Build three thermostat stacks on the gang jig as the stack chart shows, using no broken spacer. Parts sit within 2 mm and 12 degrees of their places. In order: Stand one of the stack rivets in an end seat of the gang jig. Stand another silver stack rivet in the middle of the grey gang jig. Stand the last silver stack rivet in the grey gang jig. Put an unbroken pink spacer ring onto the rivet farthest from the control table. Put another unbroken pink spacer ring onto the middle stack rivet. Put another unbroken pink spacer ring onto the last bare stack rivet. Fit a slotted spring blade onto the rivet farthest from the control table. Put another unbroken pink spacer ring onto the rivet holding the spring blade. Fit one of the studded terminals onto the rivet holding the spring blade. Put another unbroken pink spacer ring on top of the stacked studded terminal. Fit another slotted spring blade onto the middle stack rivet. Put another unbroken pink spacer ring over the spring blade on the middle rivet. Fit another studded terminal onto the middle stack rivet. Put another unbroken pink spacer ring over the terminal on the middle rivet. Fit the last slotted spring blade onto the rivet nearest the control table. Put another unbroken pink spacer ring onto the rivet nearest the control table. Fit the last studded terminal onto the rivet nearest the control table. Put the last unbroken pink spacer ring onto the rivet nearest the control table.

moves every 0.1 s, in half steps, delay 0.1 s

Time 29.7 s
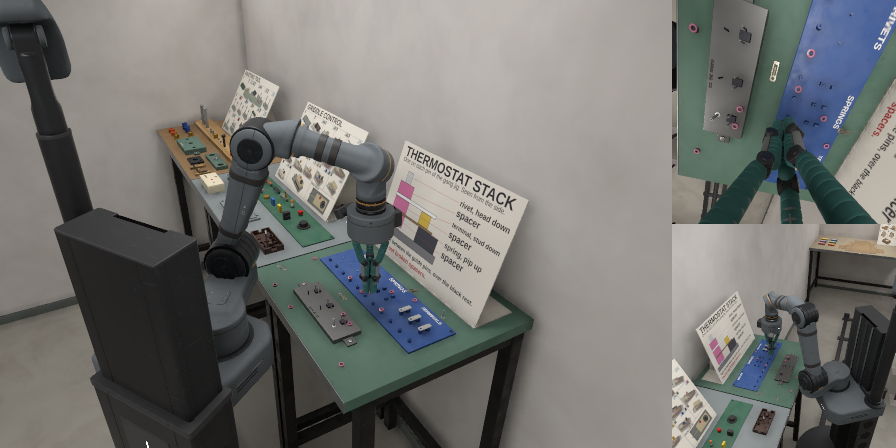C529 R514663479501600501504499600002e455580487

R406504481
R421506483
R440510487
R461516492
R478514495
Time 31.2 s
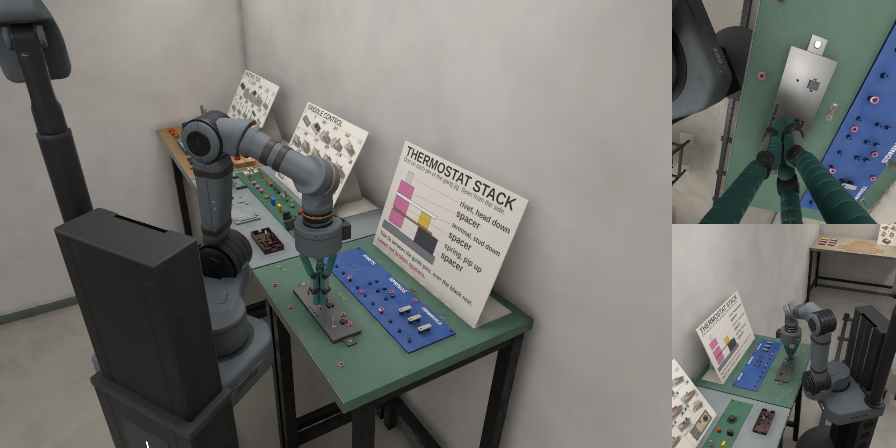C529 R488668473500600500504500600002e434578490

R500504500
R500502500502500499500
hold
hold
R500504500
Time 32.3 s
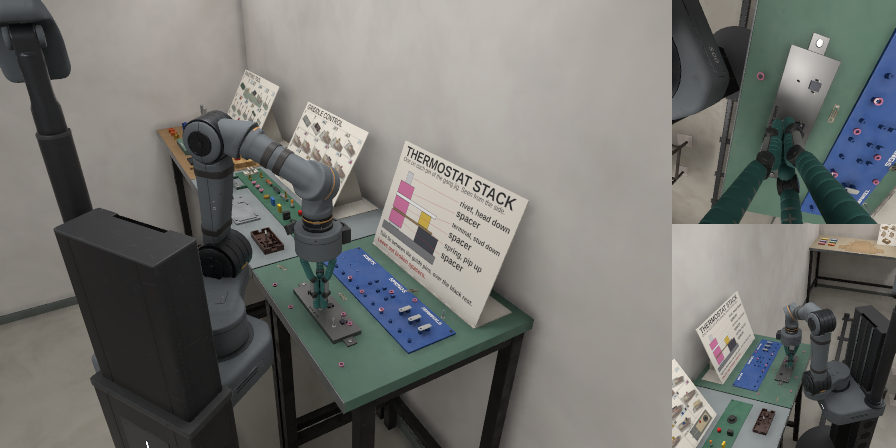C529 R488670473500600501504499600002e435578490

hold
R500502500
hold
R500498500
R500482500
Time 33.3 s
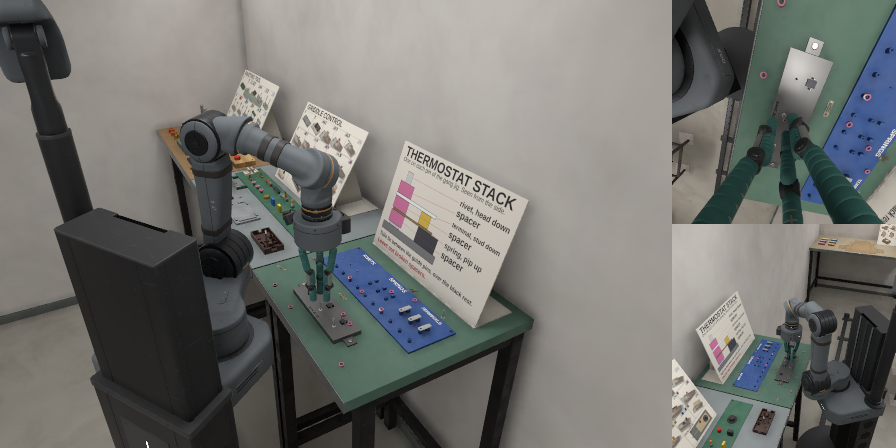C529 R488663473500600501504499600019e433578491

R500500500
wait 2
R503500501500502500500
R509498500500508500500
R515496499500516500500
R522496496498524501500
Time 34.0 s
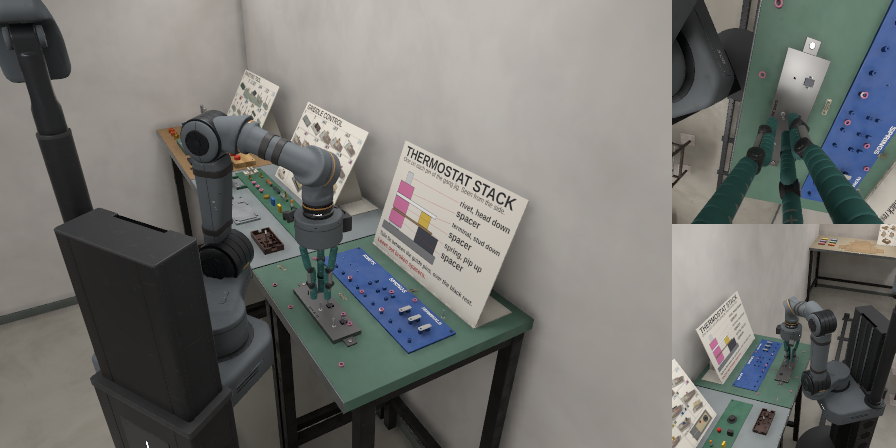C529 R489662474500600501506499600019e434578490

R531494496498532501500
R540492496500540500500
R547492497500546500500
R551492495499552498500
R557492494499560498500
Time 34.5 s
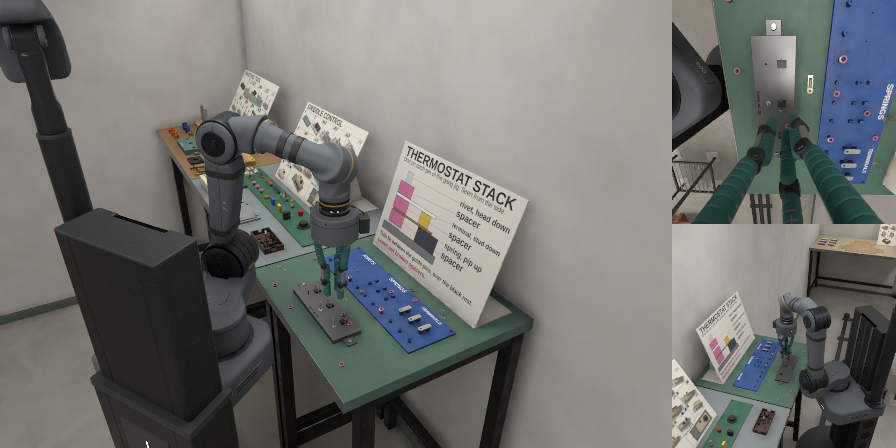C529 R498660473499600500537500593019e443578489

R562492494499566498500
R566494494501568497500e559514485
R569496495501572497500e562516485
R569496495499576498500e563520487
R575498495499580498500e565520488
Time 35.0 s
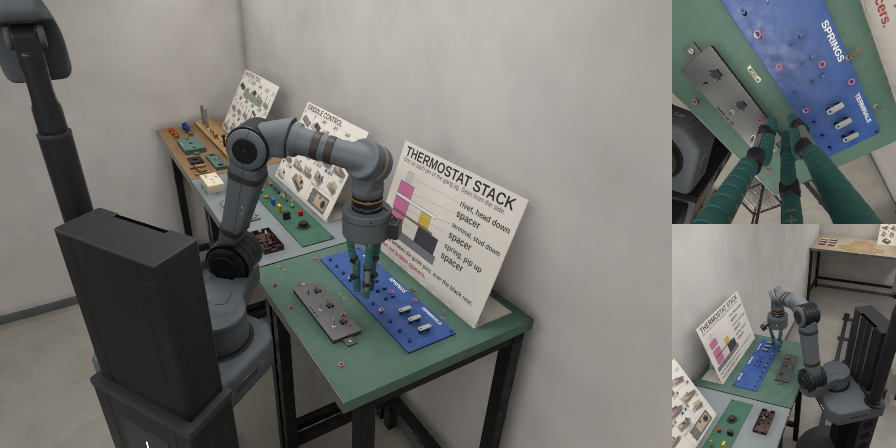C529 R515658471499600500584501555019e458581485

R572500496501578497500e565518488
R571502494501578497500
R569502495499576498500
R565504497499574498500
R562506499501572497500
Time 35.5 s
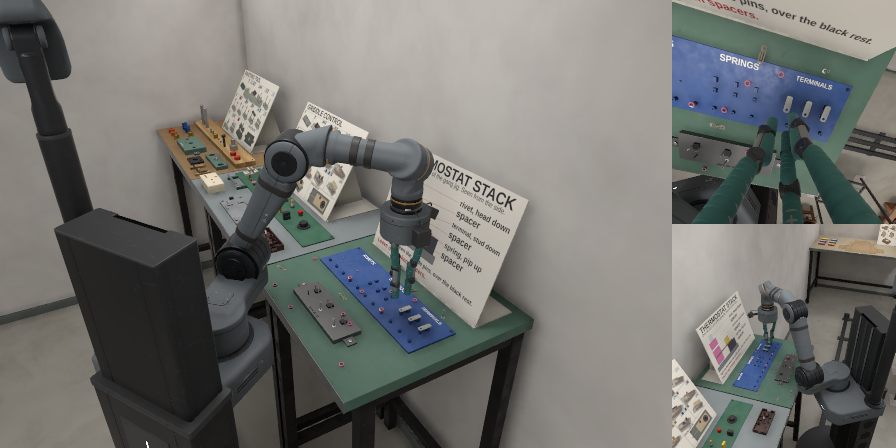C529 R534658470499600500599501485019e477586482

R557508499501568497500
R553508499501564497500
R546508498499558498500
R539506499499550498500
R533506499501542497500
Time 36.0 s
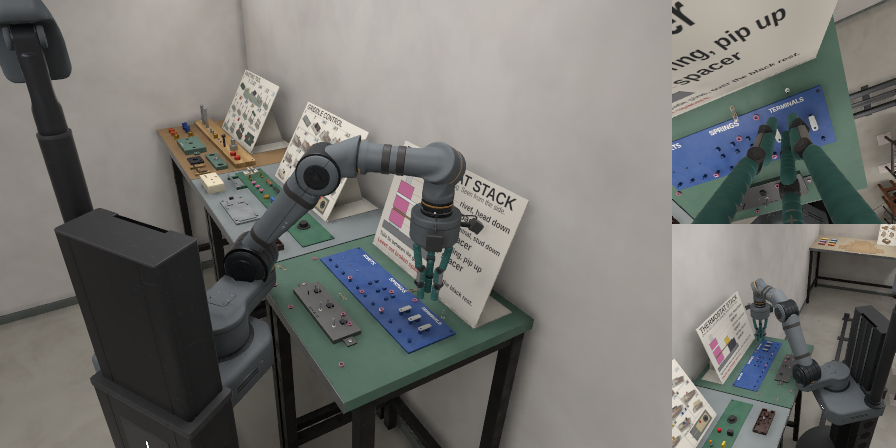C529 R549660470499600500572501431019e492593480

R529506499501536497500
R521504501501528497500
R513504500500518500500
R508502498500510500500
hold
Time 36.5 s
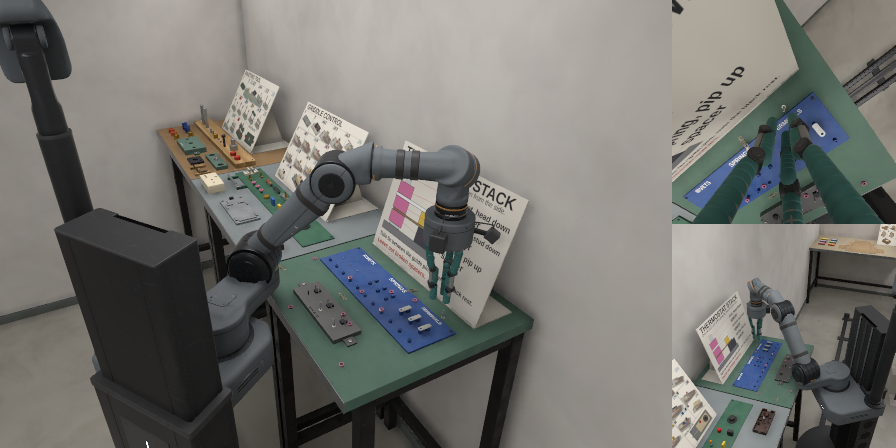C529 R555662470500600501548501413019e498596479

R500500500
hold
hold
R500516500
R500530500
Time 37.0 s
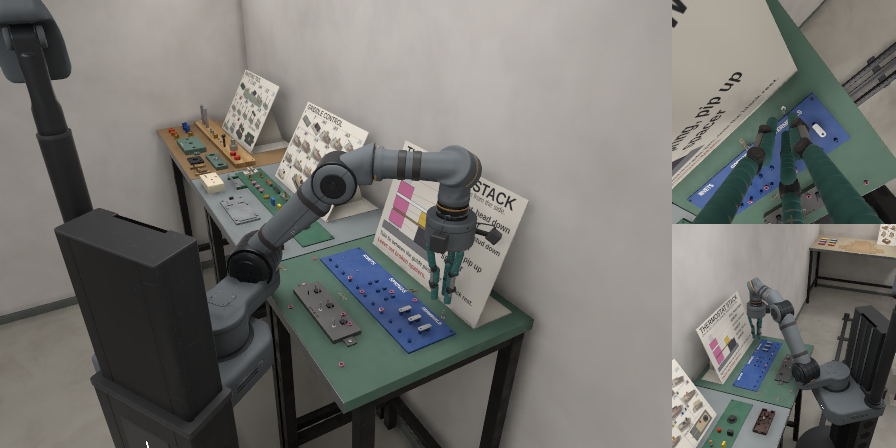C529 R556662470500600501547501412019e498596479

R499532503
R501524502499498498500
R500514500
hold
hold
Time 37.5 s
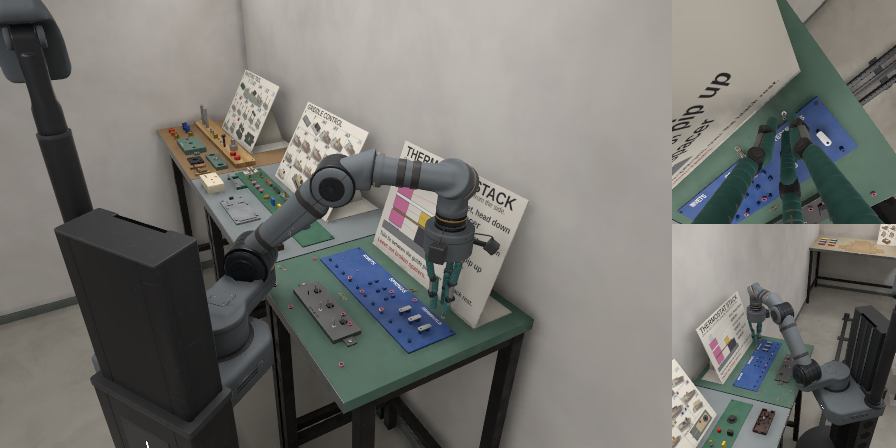C529 R556668470501600500548500412019e498598479

hold
R506510499
R512520497
R510522497
R504518498
hold
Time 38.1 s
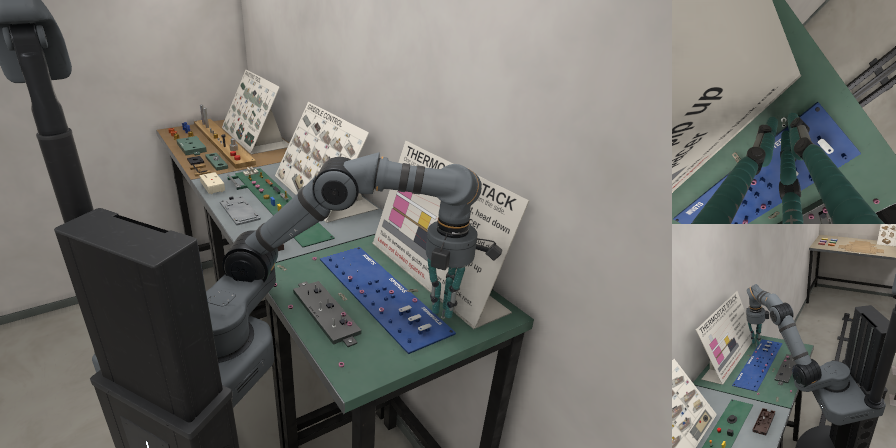C529 R557671470500600500548500412019e499600479

hold
hold
R500500500500500500481
hold
hold
hold
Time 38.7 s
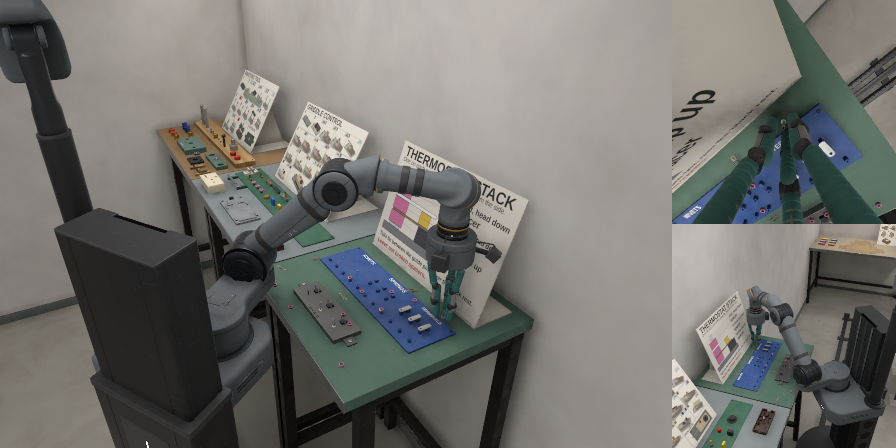C529 R557673470501600500548500412016e499600479

hold
hold
hold
hold
hold
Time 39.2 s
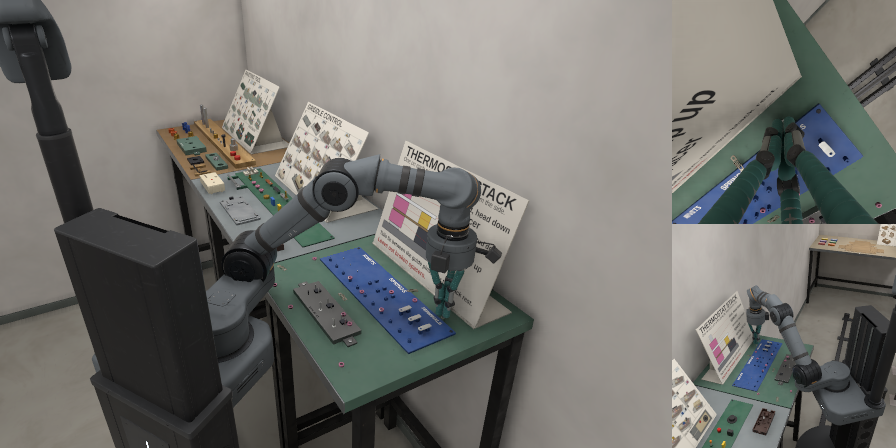C529 R557673470501600500548500412003e499600479

hold
R498490501
R496472502
R478458506500496500500
R448458512500490500500
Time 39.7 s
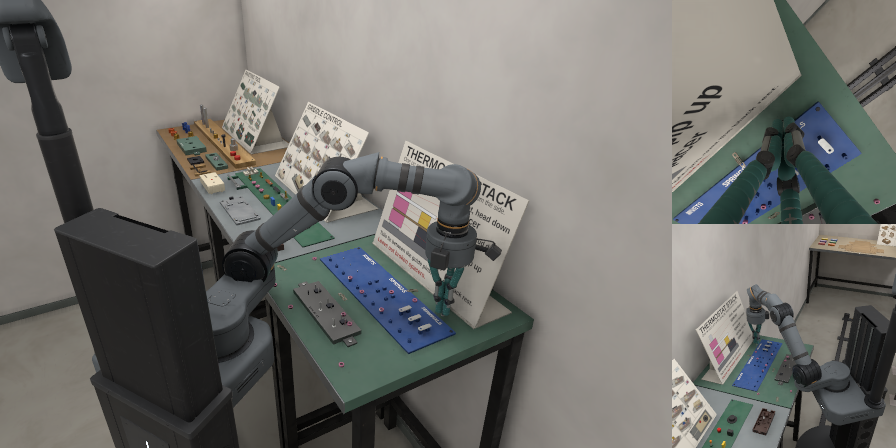C529 R557670470501600500548500412003e499599479

R422466518500486500500
R410480521500482500500
R407494523499482503500
R407500523499482503500
R407500523499482503500
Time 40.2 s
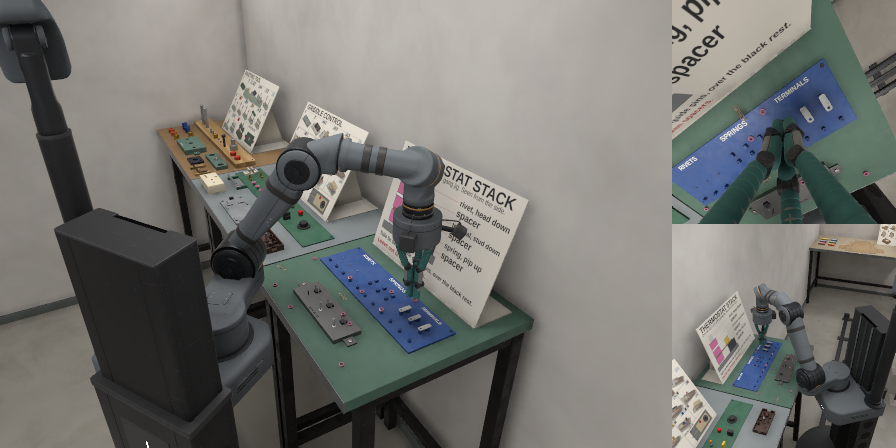C529 R538663474502600501559500419003e478589483

R407500523499482503500
R407500523499482503500
R407500523499482503500
R406500521499482503500
R407500523499482503500
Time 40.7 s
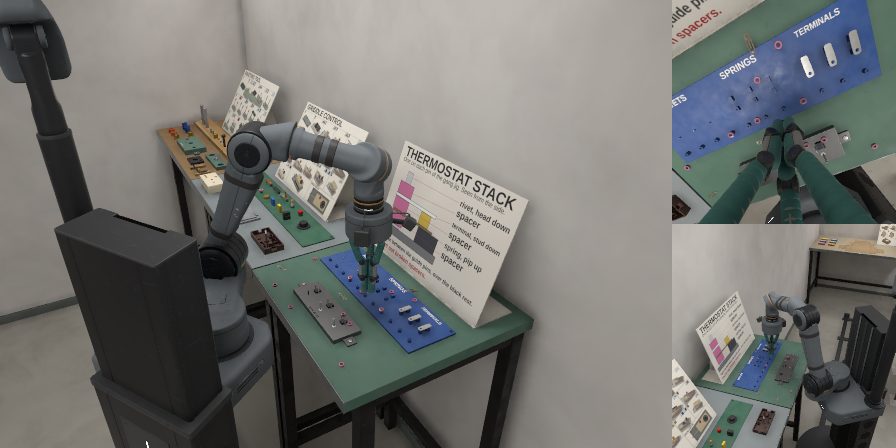C529 R513663480502600501571499430003e454582487

R409500522499482503500
R409502522499482503500
R417504521501484502500
R428506517501486502500
R446510513499490503500
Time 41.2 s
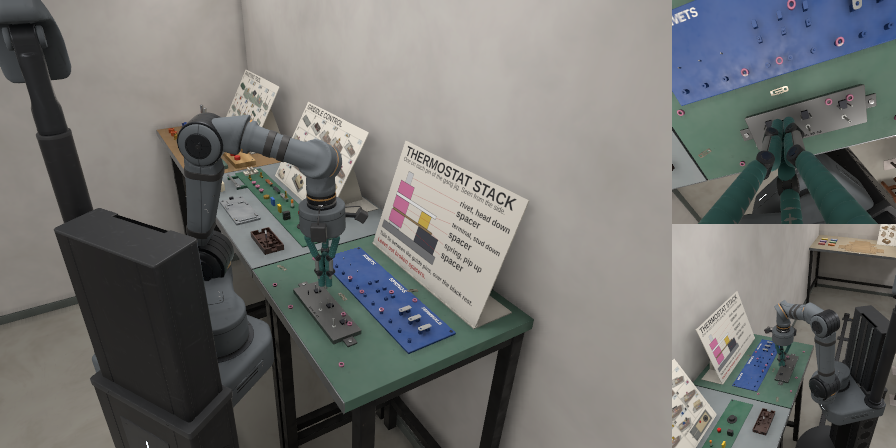C529 R489663486502600501582499442003e430578488

R467514509499492503500
R483512506
R492506502
hold
R500500500
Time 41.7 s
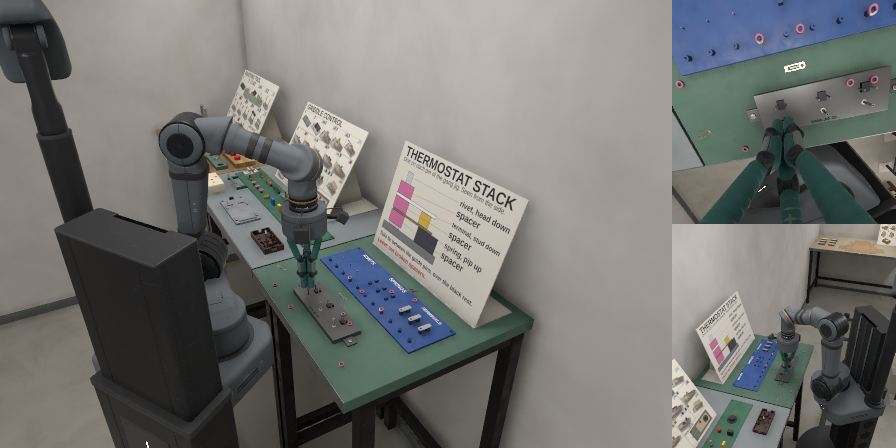C529 R480666488501600501585500447003e422578488

hold
R502502499
R502502499
R502504499
R500504500
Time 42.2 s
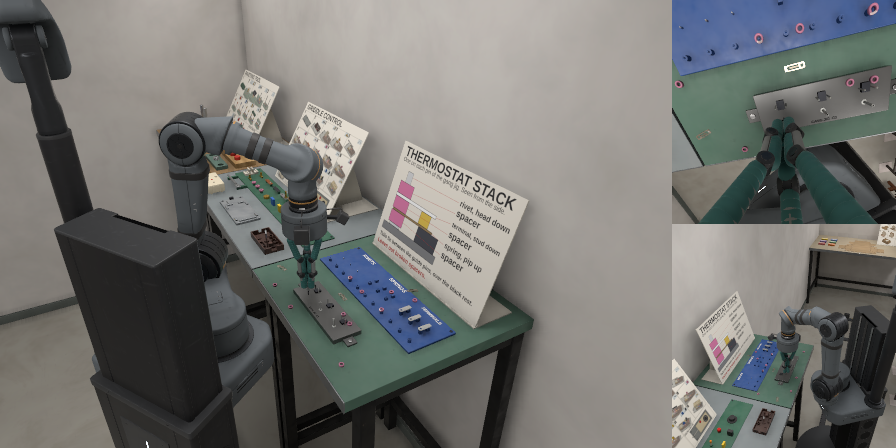C529 R480666488501600501585500447003e423578488

R500504500
R500506500
R500508500
R500508500
R500504500
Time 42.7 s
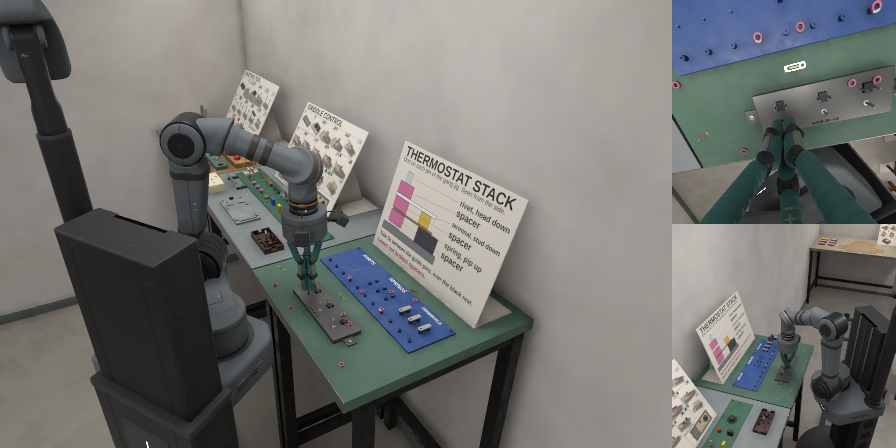C529 R480668488501600501585500447003e423578488

hold
hold
R501504502
R501508502
R502510499
R502508499
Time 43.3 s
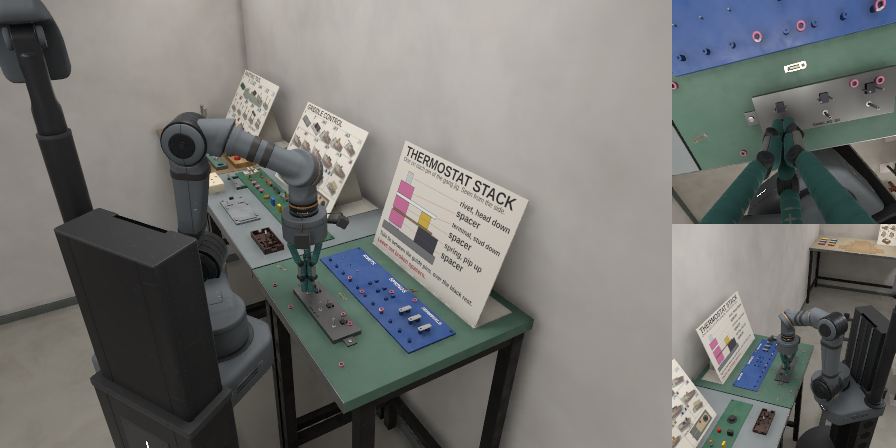C529 R480669488501600500585500447003e424578488

hold
hold
R503502501500500500513
hold
hold
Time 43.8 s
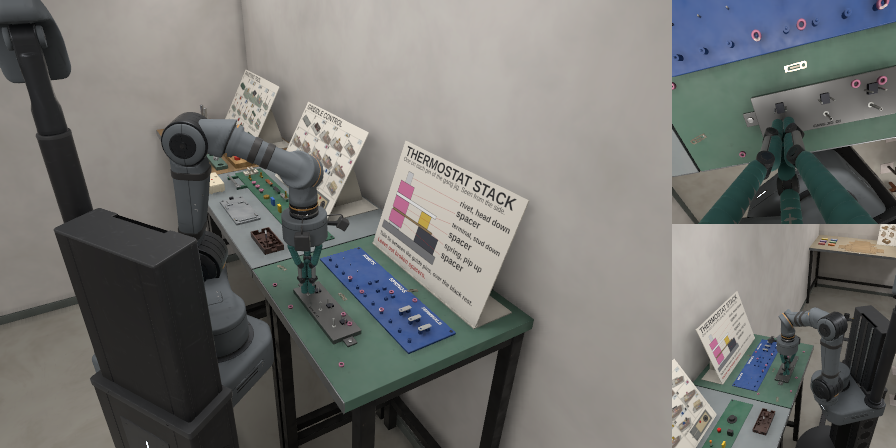C529 R480670488500600501585500447003e424578488

hold
hold
hold
R499490498
R499472498
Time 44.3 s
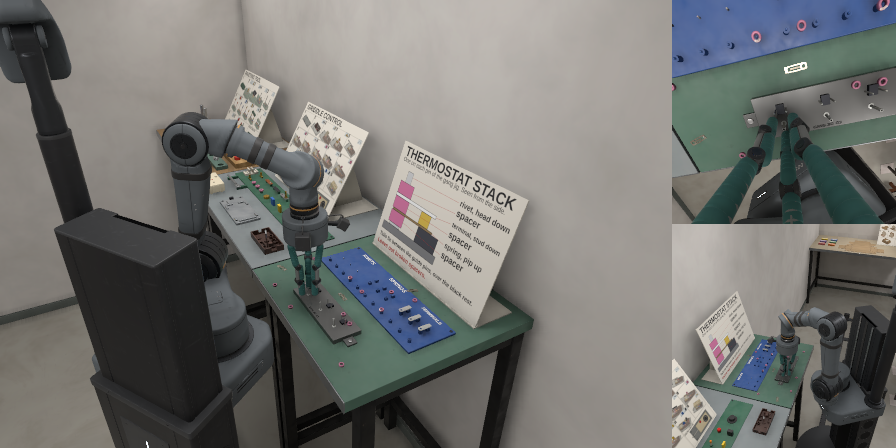C529 R481670488500600501585500447019e424578488

R510466484
R532476460e526502494
R549490441500500500500
R553498434
R548502439
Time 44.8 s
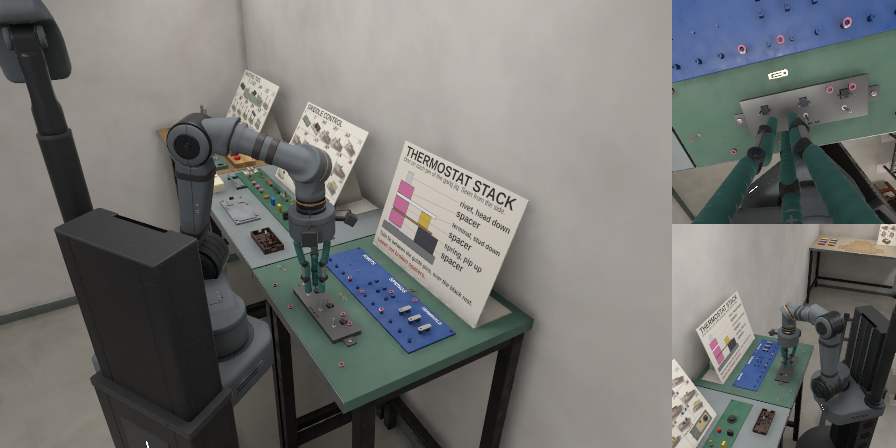C529 R485664482501600501585500447019e429578487

R539506448
R530508461
R521512474
R511512486
hold
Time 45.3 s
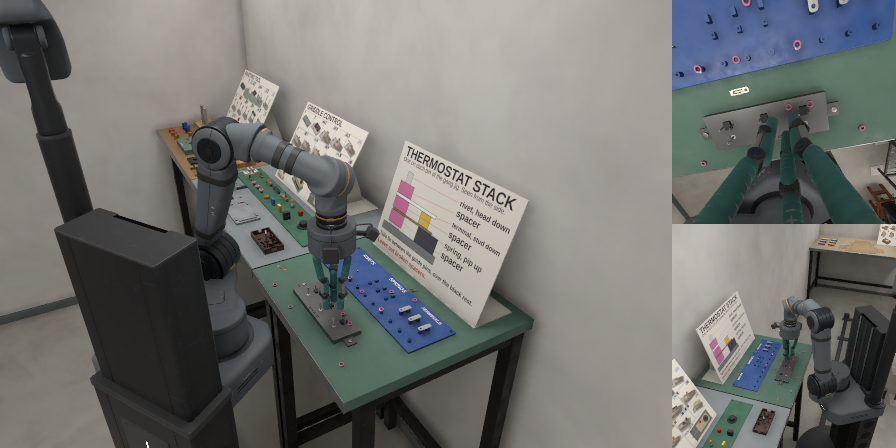C529 R496666468501600501585500447019e441580485

hold
hold
R513502505
R525506506
R524516504
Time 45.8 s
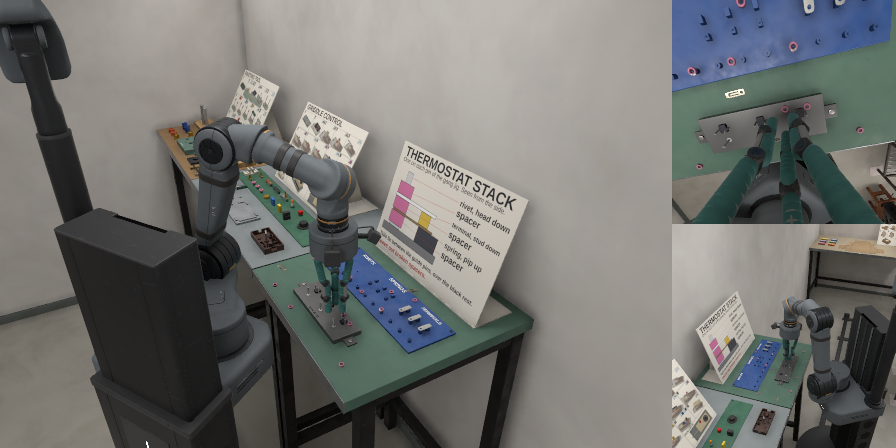C529 R497667467501600501585499447019e442580485

R515522504
R507520501
R503516501
hold
hold
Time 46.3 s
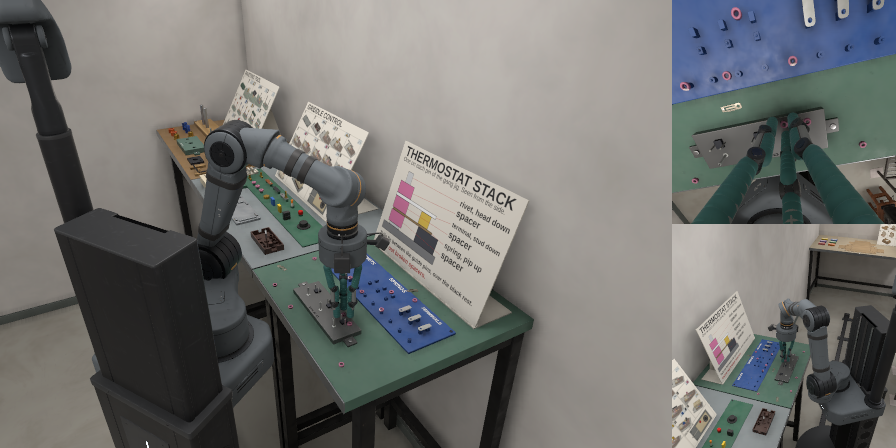C529 R501671468501600501585500447019e446581484

hold
R500500500500500500481
hold
hold
hold
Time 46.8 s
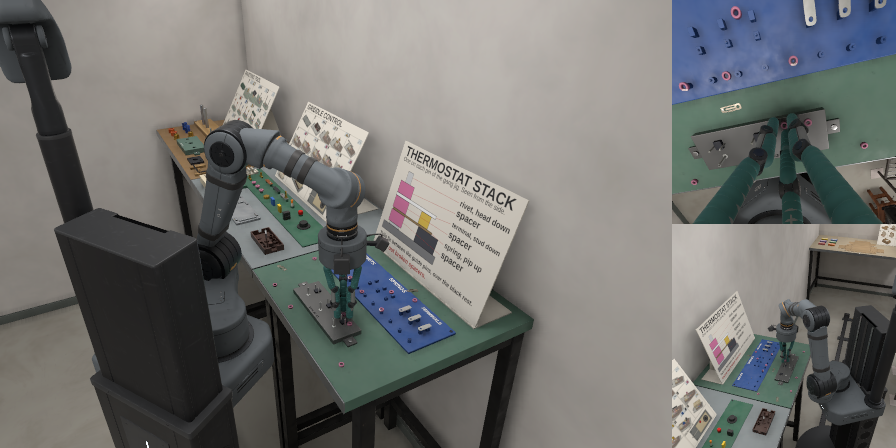C529 R501672469501600501585500447012e446581484

hold
hold
hold
hold
R500490500
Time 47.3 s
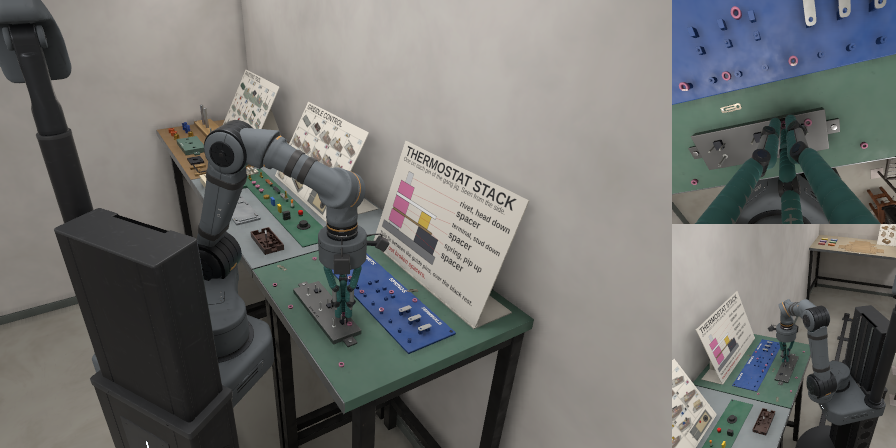C529 R501672469501600501585500447010e446581484

R500468500
R495458489497500508500
R485466474490500520500
R483480466486500527500
R484494468486500527500
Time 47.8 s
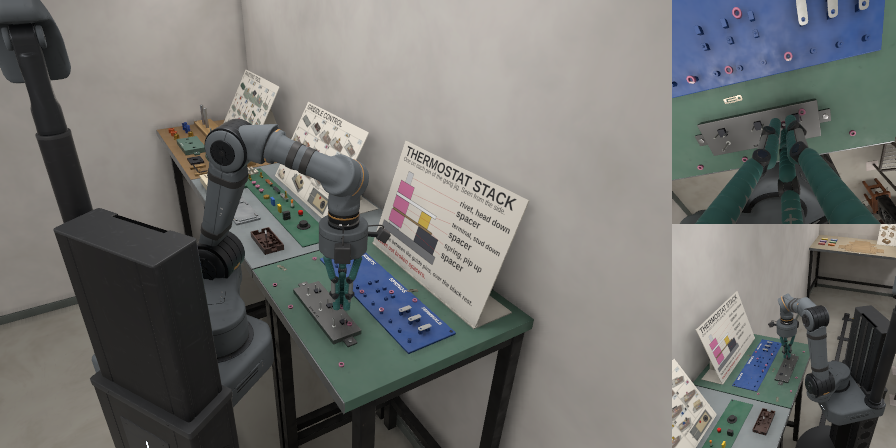C529 R500665466495600497585503447010e448581484

R487506473490500520500
R491514482493500512500
R495514489496500506500
hold
R500502500498500501500
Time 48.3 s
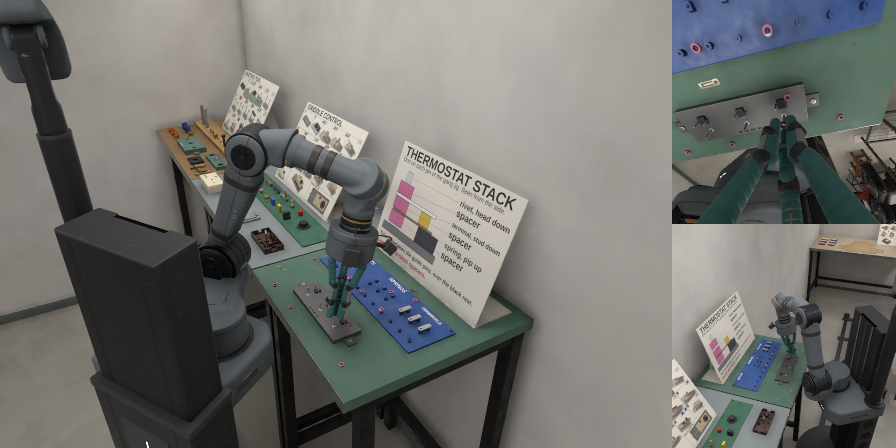C529 R497666460479597489584512447010e457583483

hold
hold
R500502500
R498504501
R497506499
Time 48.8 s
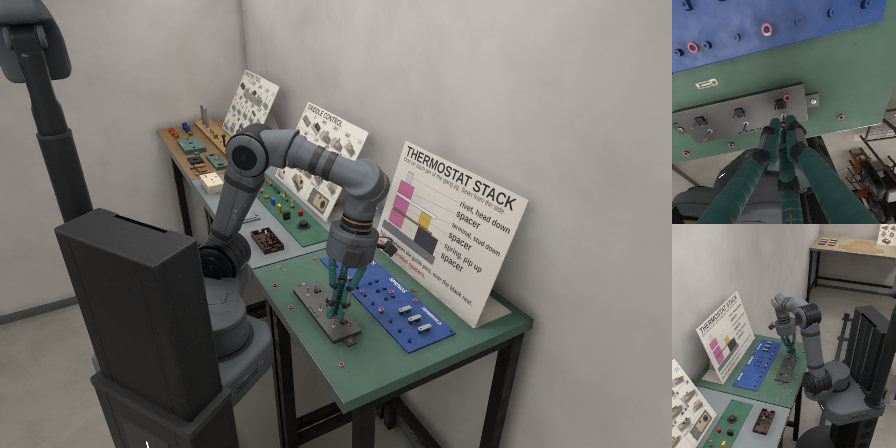C529 R497666460479597488584512447010e457583484

R496504497
R496502497
R496504495502500499500
R496502497506500490500
R497500499509500482500
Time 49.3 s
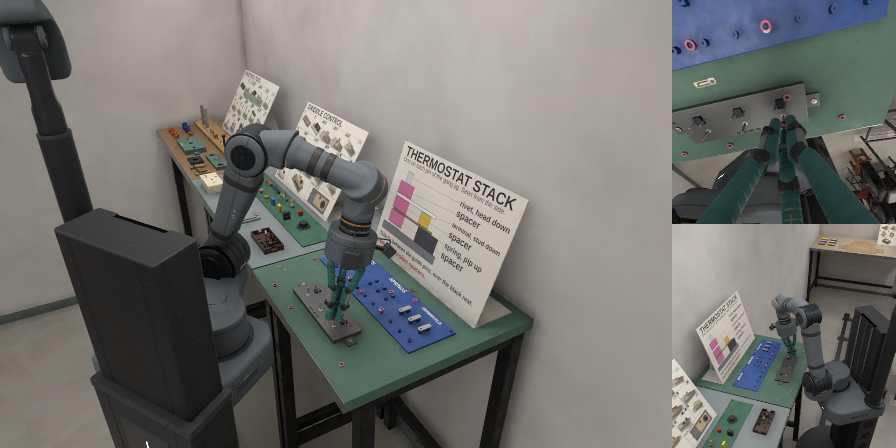C529 R496667460480597489584512447010e456583483

R496500500511500477500
R497500499512500479500
R500502500509500482500e472488507
R500504500507500488500
hold
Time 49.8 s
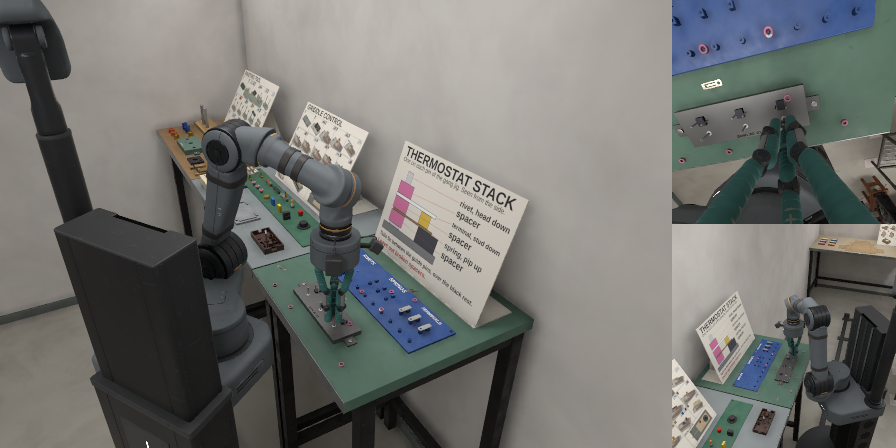C529 R496667459498600499585501447010e445580484

hold
hold
hold
R500506500
R500510500
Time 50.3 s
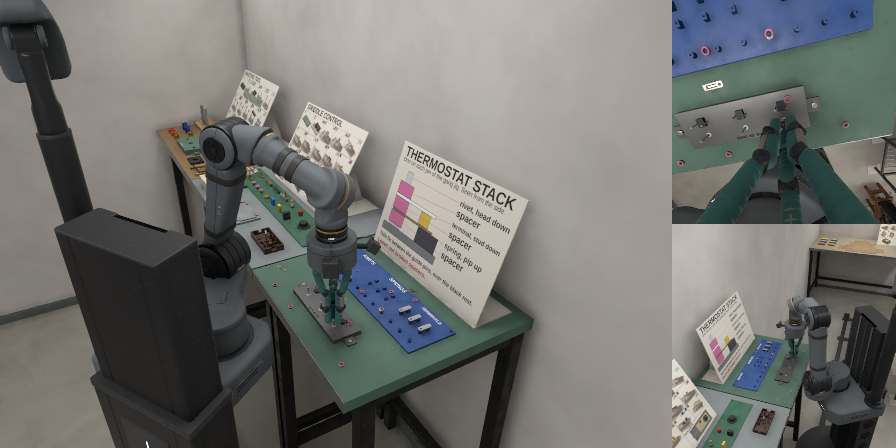C529 R496668459500600500585500447010e444579484

R500514500e505498506
R500514500e505496506
R501510502e504498503
R500506500
R500504500
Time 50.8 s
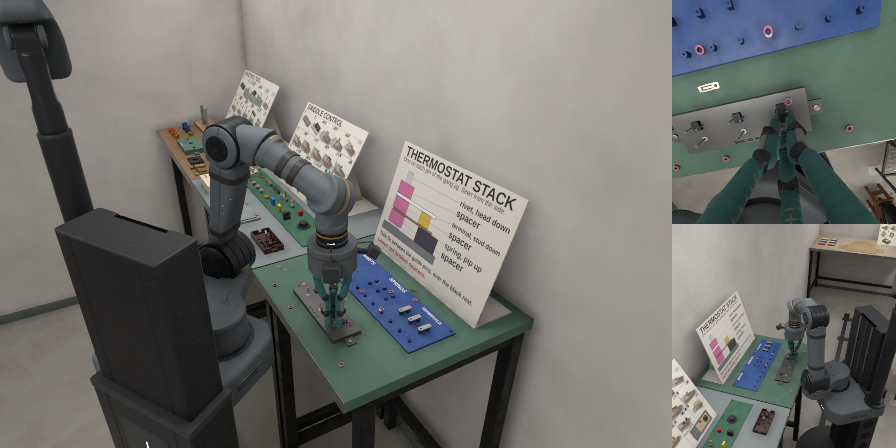C529 R496671459500600500585500447010e446579485

hold
hold
hold
R500500500500500500511
hold
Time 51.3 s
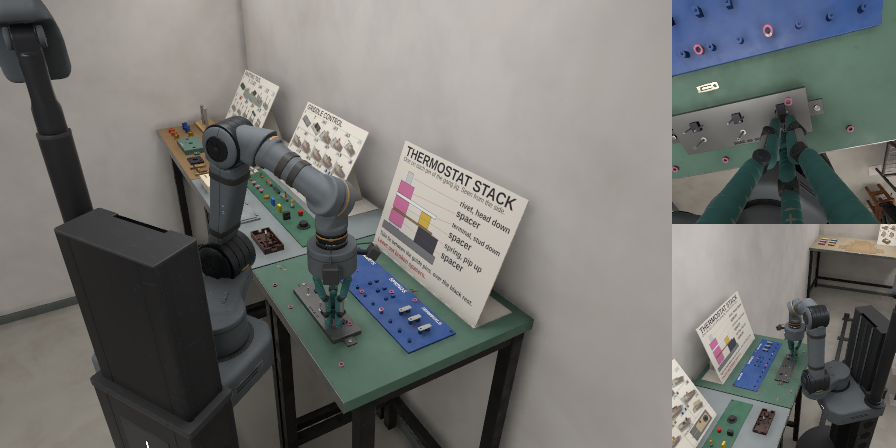C529 R496671459500600500585500447010e446579484

hold
hold
hold
hold
R500490500
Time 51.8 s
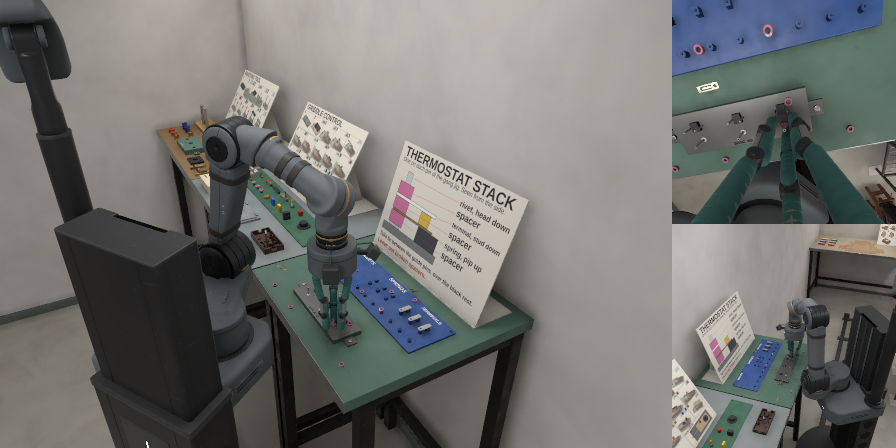C529 R496671459500600500585500447021e446579484

R500472500
R507464501500494500500
R521470506500484500500
R531482505500476500500
R537492507500472500500
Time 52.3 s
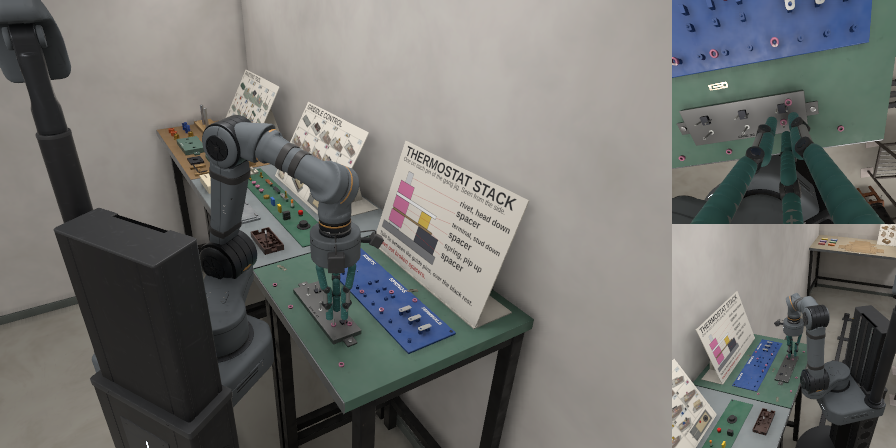C529 R499665460501600500589500454021e446579485

R534500506502472499500
R531504505502476499500
R524508504500482500500
R517512503500488500500
R510512502499492498500
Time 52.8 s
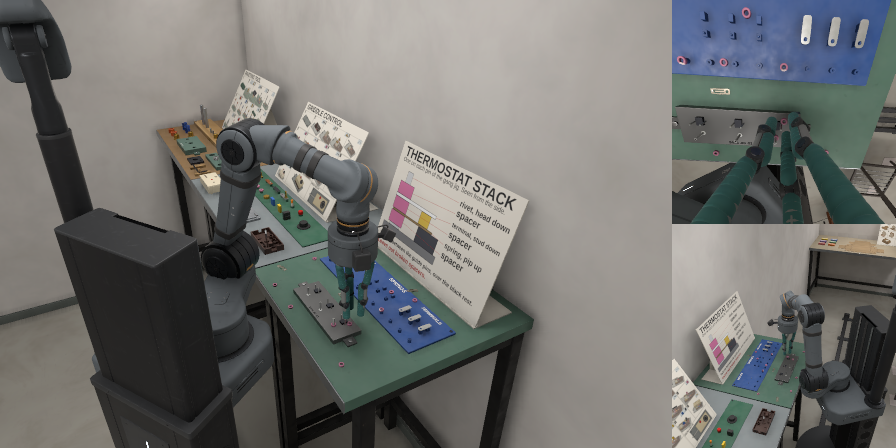C529 R506665461500600501596500473021e453580483

hold
hold
hold
R499496498500486500500
R499492498500470500500
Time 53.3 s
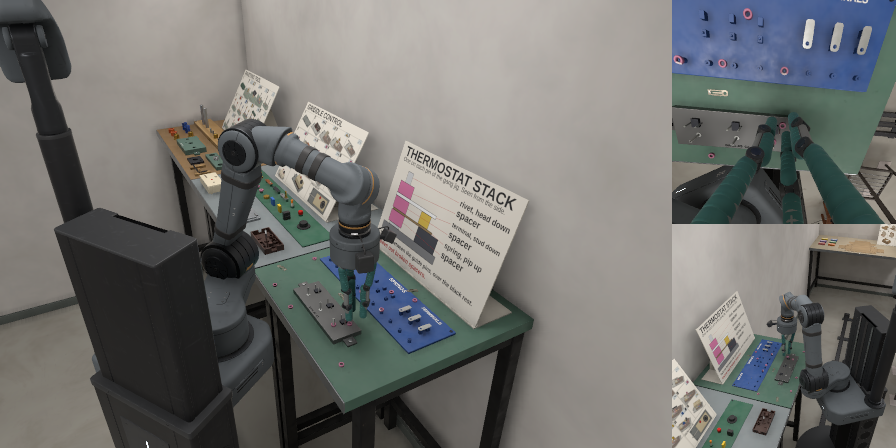C529 R507667462501600500597499477021e454580483

R499492498500454500500
R499494498500442500500
R499498498500432500500
R499498498500428500500
R499500498500426500500
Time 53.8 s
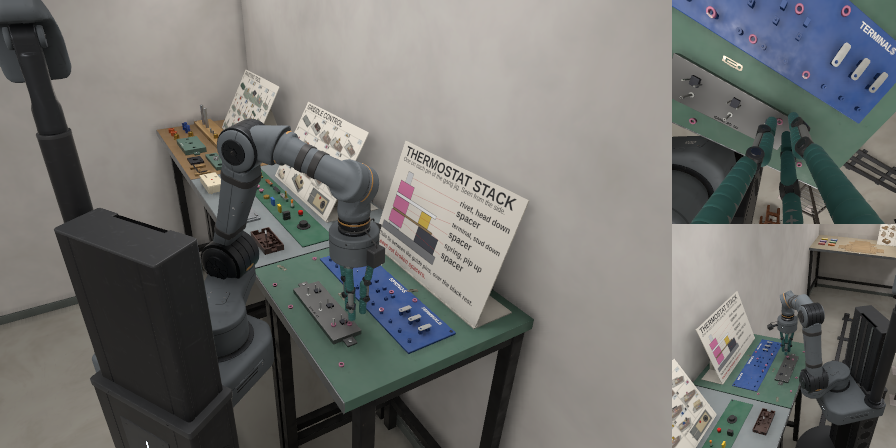C529 R507665461501600501596499528021e453580483

R498500496500426500500
R498500496501426502500
R499500498500426500500
R499500498500428500500
R498500496500428500500
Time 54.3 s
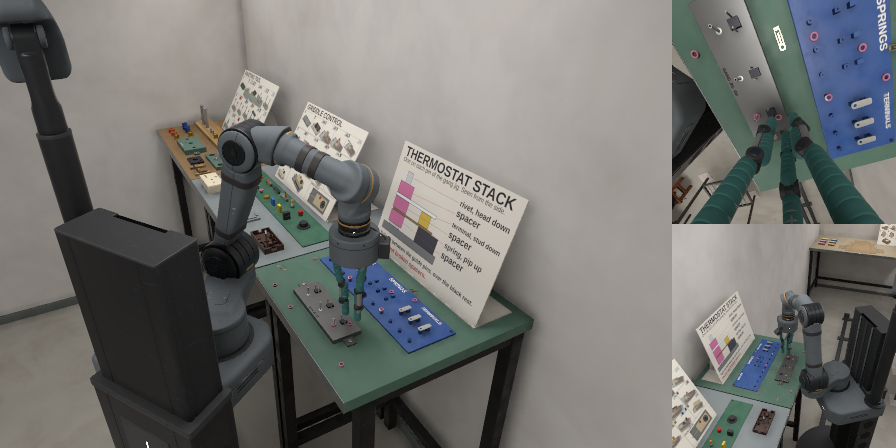C529 R507665460501600501557499582021e453580483

R498502496500430500500
R499504498500434500500
R500504500498442501500e497506495
R499504498498452501500
R499504498500464500500
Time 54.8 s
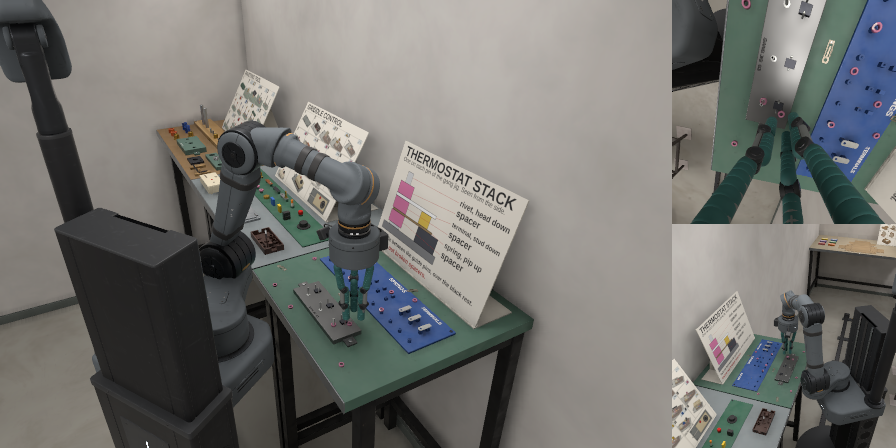C529 R507665460500600501506499600021e453581482

R499506498500476500500
R500506500500486500500
hold
hold
R502512499
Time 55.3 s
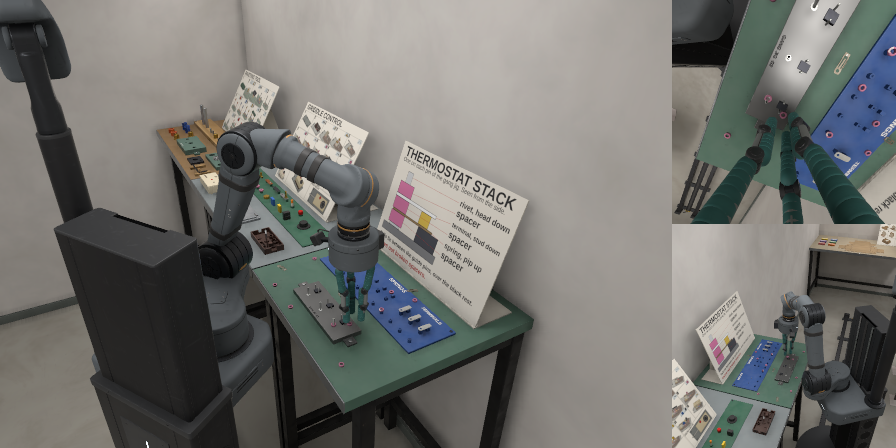C529 R506667460500600501485499599021e453581482

R500526500
R501526502
R501518502
R500510500
hold
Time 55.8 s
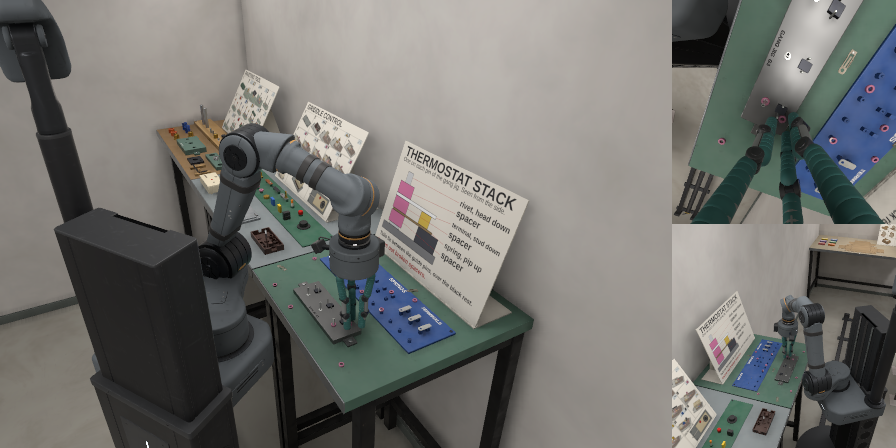C529 R507672460500600501485499599021e454582481

hold
hold
R500500500500500500479
hold
hold
hold
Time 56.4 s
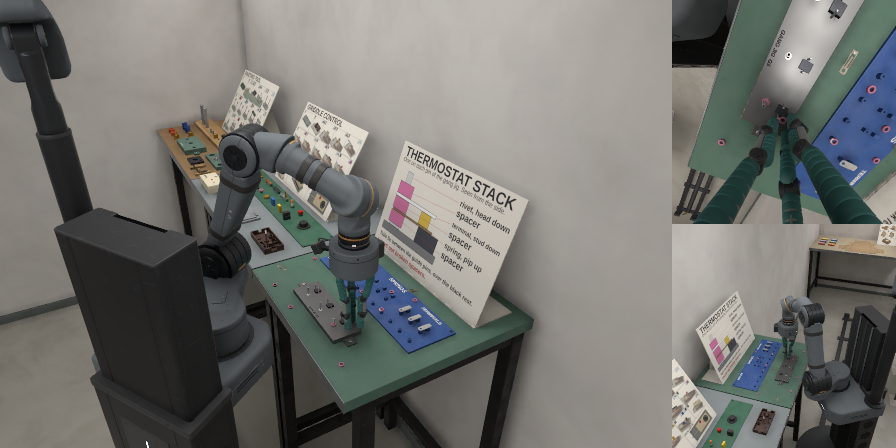C529 R507672460500600501485499599015e454582481

hold
hold
hold
hold
R500488500
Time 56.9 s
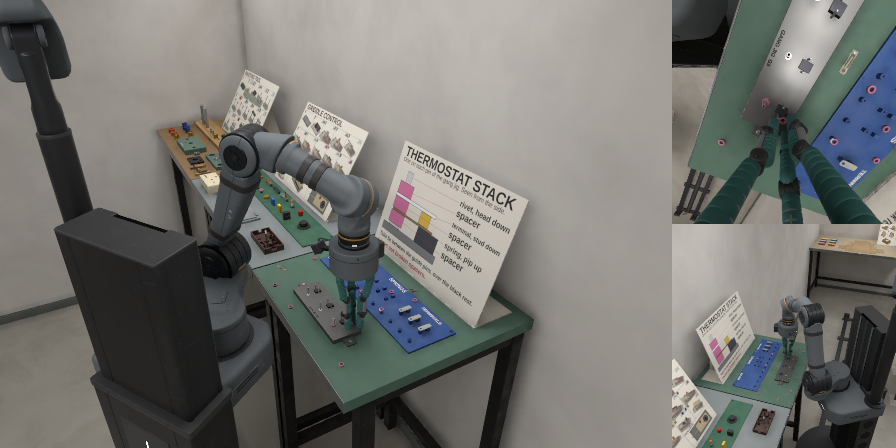C529 R507672460500600501485499599014e454582481

R500468500
R496460502498514501500
R488468508497540504500
R482482513496558506500
R480490514496566506500
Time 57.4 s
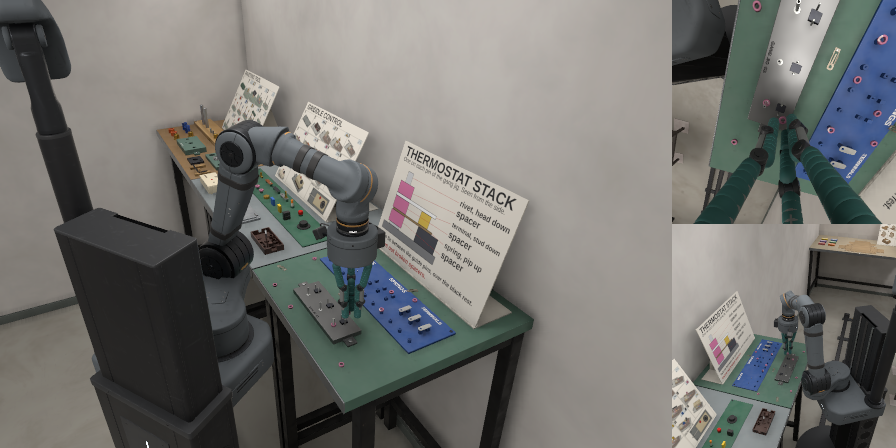C529 R505665460499600500499500600014e452581483

R480494514495570507500
R480496514494570505500
R479498517493570504500
R478498515491570504500
R480500514491570504500
